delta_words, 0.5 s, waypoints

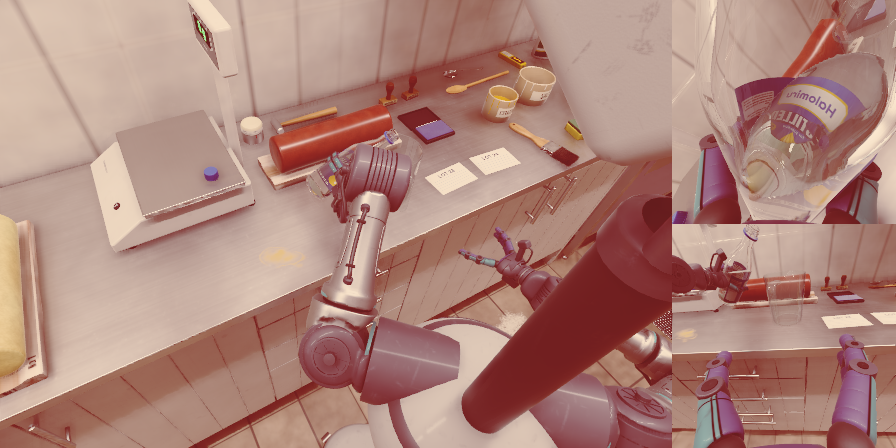R 317 639 492, -52 17 84, 85 0 52, 83, tips 0 -50 96, 8 49 96, -8 49 97. L 35 620 696, -13 21 97, 67 74 -7, 48, tips 0 35 95, 8 -24 97, -8 -25 97. Camera 759, 3 77 64, 100 -4 0

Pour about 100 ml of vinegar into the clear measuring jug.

R right 0t500501500i500500500m500500500 L left 13 up 12 away 30 tipaway 3 ccw 11 tipleft 12 close 15t500463490i500535483m500535483
